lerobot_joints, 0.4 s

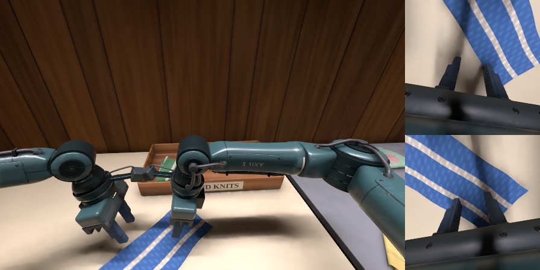R joints 86 18 -86 106 -92 81 -2, 380 40 827, 0 22 -98, 100 0 0, 40. L joints 104 55 -106 123 100 -70 -25, 376 164 827, -1 -23 -97, -100 -1 1, 40. Torso joints 255. Base. Camera 120 -6 1211, 88 -6 -47, -7 -100 0
{"right_j1.pos": 86.3, "right_j2.pos": 17.7, "right_j3.pos": -86.1, "right_j4.pos": 106.3, "right_j5.pos": -92.5, "right_j6.pos": 80.8, "right_j7.pos": -1.6, "right_grip.pos": 36, "left_j1.pos": 103.7, "left_j2.pos": 55.5, "left_j3.pos": -105.9, "left_j4.pos": 122.6, "left_j5.pos": 100.2, "left_j6.pos": -70.4, "left_j7.pos": -25.2, "left_grip.pos": 36, "t1.pos": 254.9, "forward.pos": 0.0, "left.pos": 0.0, "turn_left.pos": 0.0}

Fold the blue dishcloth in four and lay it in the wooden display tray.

{"right_j1.pos": 84.6, "right_j2.pos": 18.0, "right_j3.pos": -87.5, "right_j4.pos": 121.3, "right_j5.pos": -109.5, "right_j6.pos": 78.6, "right_j7.pos": 48.4, "right_grip.pos": 43, "left_j1.pos": 97.4, "left_j2.pos": 47.5, "left_j3.pos": -101.3, "left_j4.pos": 110.3, "left_j5.pos": 112.4, "left_j6.pos": -73.1, "left_j7.pos": -65.5, "left_grip.pos": 43, "t1.pos": 255.2, "forward.pos": 0.0, "left.pos": 0.2, "turn_left.pos": 0.0}
